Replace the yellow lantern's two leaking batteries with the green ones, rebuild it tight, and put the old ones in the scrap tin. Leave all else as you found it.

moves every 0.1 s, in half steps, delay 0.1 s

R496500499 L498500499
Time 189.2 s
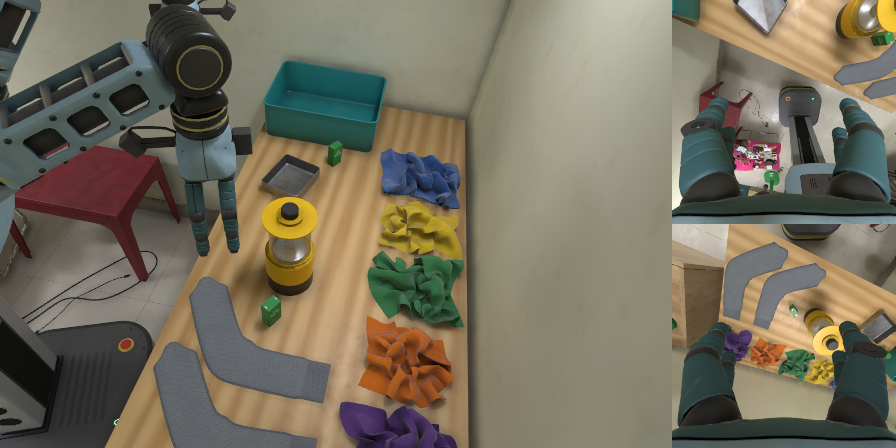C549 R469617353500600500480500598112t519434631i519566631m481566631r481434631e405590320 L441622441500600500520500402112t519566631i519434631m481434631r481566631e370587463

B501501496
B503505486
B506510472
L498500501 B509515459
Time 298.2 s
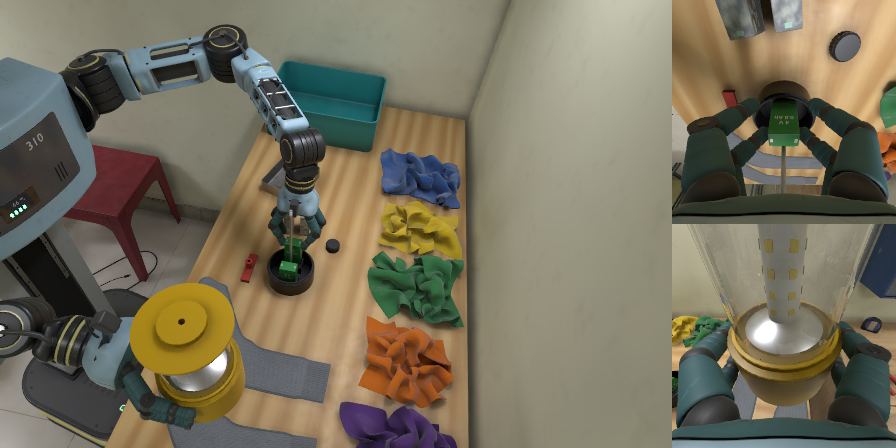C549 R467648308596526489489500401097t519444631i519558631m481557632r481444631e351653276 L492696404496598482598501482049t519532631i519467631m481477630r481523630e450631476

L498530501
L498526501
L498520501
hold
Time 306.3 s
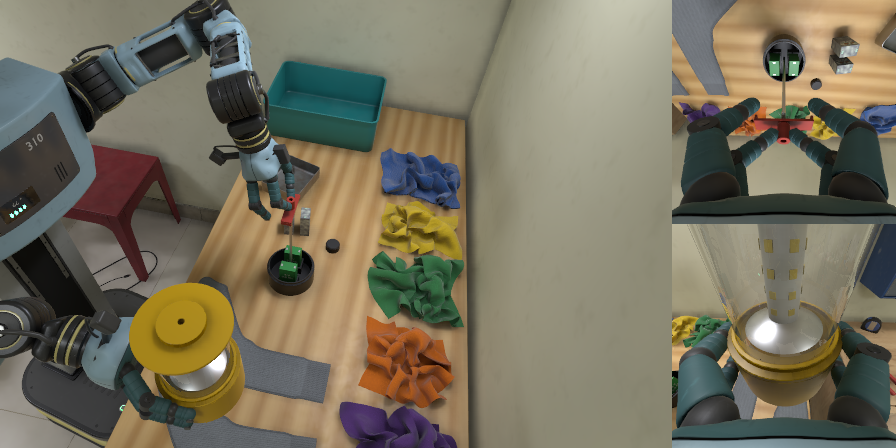C549 R467648308596526489489500401097t519444631i519558631m481557632r481444631e351653276 L485657394529595495517500599049t519532631i519467631m481487628r481512627e446612471

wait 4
L498500501
L498502499
L498506499
L499506502
L499508502
L498506501
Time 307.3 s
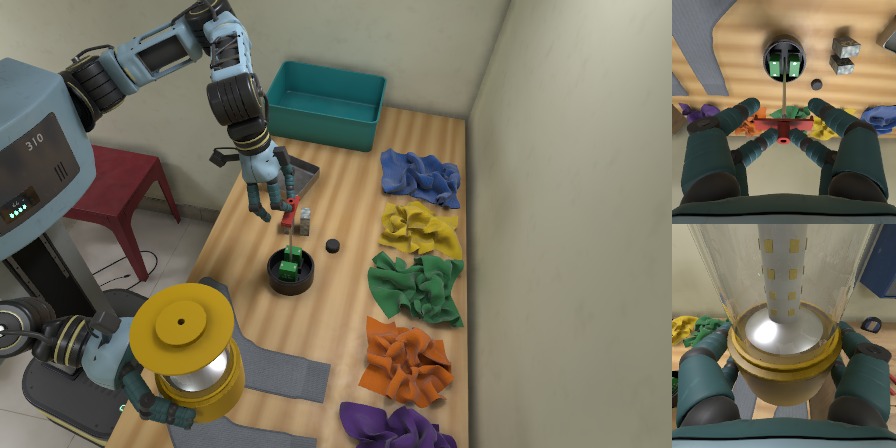C549 R467648308596526489489500401097t519444631i519558631m481557632r481444631e351653276 L485658394529595495517500599049t519532631i519467631m481487628r481512627e447613471

Rt499535500i501453498m501458498r501542498 L498506501
Ri501453498m501458498r501542498 L498504501
Ri501453498m501458498r501542498
hold
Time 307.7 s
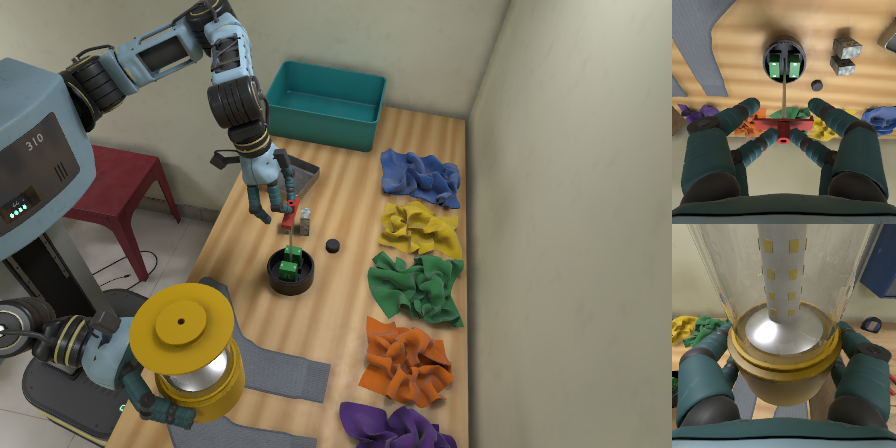C549 R467648308596526489489500401097t518444631i519558631m481557632r481444632e351653276 L485660394529595495517500599049t519532631i519467631m481487628r481512627e447613471

hold
L498512501
L497528503
L497554503
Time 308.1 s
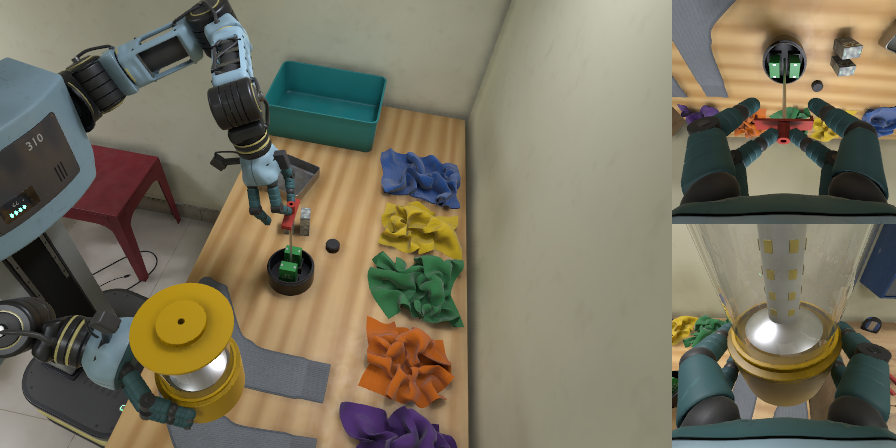C549 R467648308596526489489500401097t518444631i519558631m481557632r481444632e351653276 L485661394529595495517500599049t519532631i519467631m481487628r481513627e447614471

L498578501498500499500e509524505
L498598501e512532501
L498608501e513534499
L498610501
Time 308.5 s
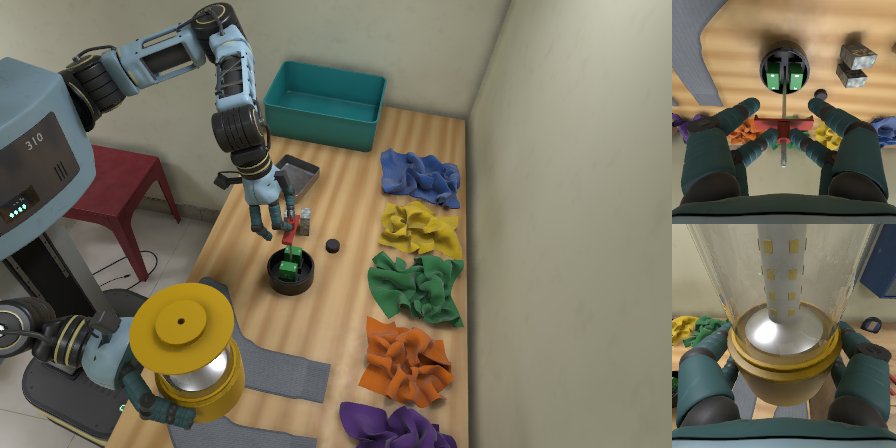C549 R467648308596526489489500401097t518444631i519558631m481557632r481444632e351653276 L485676394530595494517501599049t519532631i519467631m481487628r481512627e449619471

L498604501
L498590501
L498572501
L498548501
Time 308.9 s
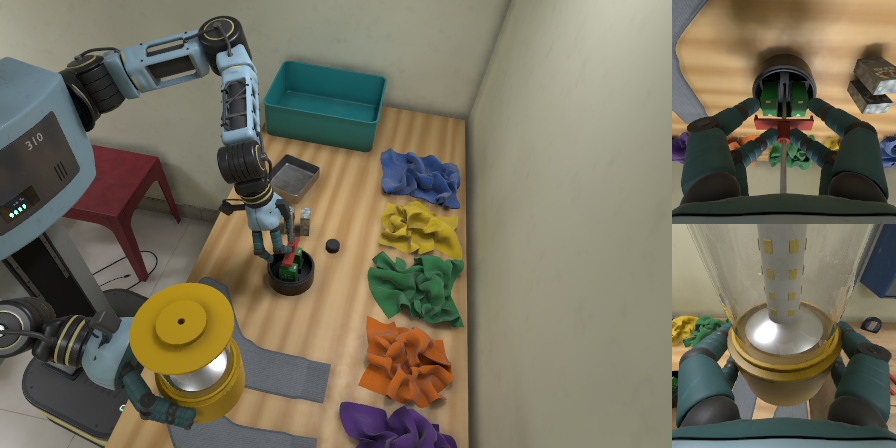C549 R467648308596526489489500401097t518444631i519558631m481557632r481444632e351653276 L485692394530595494517501599049t519532631i519467631m481487628r481513627e451625471

L498528501
L498512501
hold
hold
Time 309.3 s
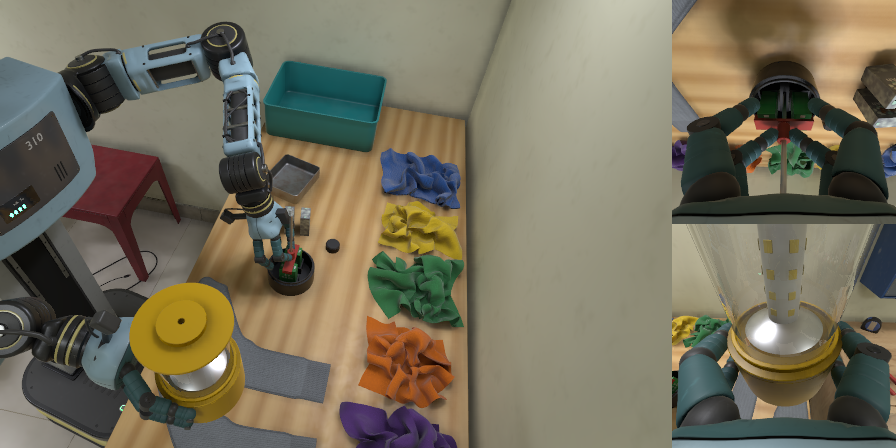C549 R467648308596526489489500401097t518444631i519558631m481557632r481444632e351653276 L485696394530595494517501599049t519532631i519467631m481487628r481512627e451626470

Lm500496499r500503499
Lm500490500r500509499
Lm500492499r500507498
Lm500490500r500509499
Lm500485502r500515502
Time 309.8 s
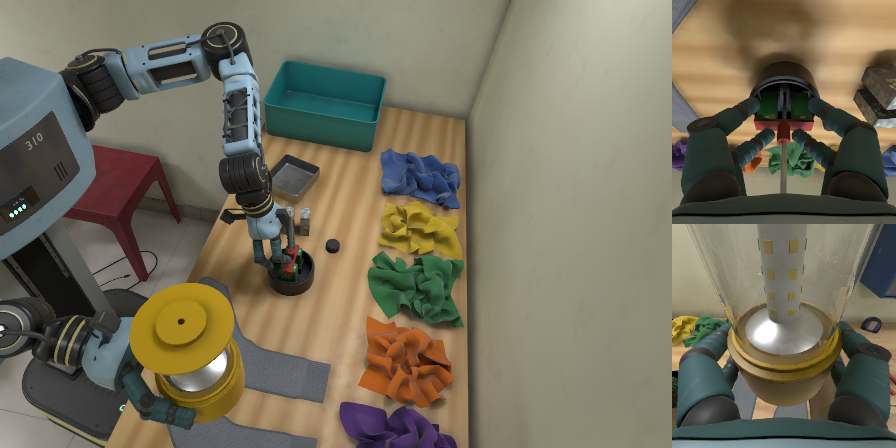C549 R467648308596526489489500401097t518444631i519558631m481557632r481444632e351653276 L485696394530595494517501599049t519532631i519467631m481479627r481519626e451626470

Lm500487503r500513503
Lm500492503r500508503
Lm500496502r500504503
Lr500503502
